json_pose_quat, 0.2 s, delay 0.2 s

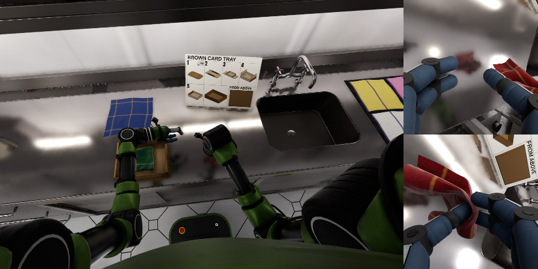R 482 -137 188, 66 -31 -68, 51 -48 71, 0, tips 0 -7 143, 12 9 146, -12 8 145. L 544 46 135, 24 -61 -76, 6 -77 64, 28, tips 0 23 145, 12 -22 146, -12 -22 146. Base. Camera 98 -9 928, 48 -7 -88, -15 -99 0
{"right": {"position": [0.482, -0.137, 0.188], "rotation": [0.311, 0.823, 0.406, 0.248], "gripper": 0.000, "thumb": [0.000, -0.007, 0.143], "index": [0.012, 0.009, 0.146], "middle": [-0.012, 0.008, 0.145]}, "left": {"position": [0.544, 0.046, 0.135], "rotation": [0.335, 0.934, 0.067, 0.103], "gripper": 0.028, "thumb": [0.000, 0.023, 0.145], "index": [0.012, -0.022, 0.146], "middle": [-0.012, -0.022, 0.146]}, "base": [0.000, 0.000, 0.000]}

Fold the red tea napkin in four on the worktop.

{"right": {"position": [0.491, -0.158, 0.221], "rotation": [0.295, 0.757, 0.502, 0.296], "thumb": [0.000, -0.001, 0.141], "index": [0.012, 0.002, 0.143], "middle": [-0.012, 0.003, 0.143]}, "left": {"position": [0.540, 0.046, 0.150], "rotation": [0.315, 0.937, 0.036, 0.146]}}
